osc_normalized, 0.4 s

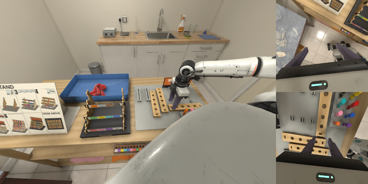R 299 -454 81, 0 0 -100, -83 55 0, 55. L 380 330 324, 0 0 -100, 0 -100 0, 128. Base. Head -37 45. Camera 135 -49 562, 56 -43 -71, -60 -80 0

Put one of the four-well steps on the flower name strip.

[-0.076, -0.202, -0.171, 0.000, 0.000, 0.000, 0.14, 0.000, 0.000, 0.000, 0.000, 0.000, 0.000, -1.00, 0.000, 0.000, 0.000, 0.000, 0.000]
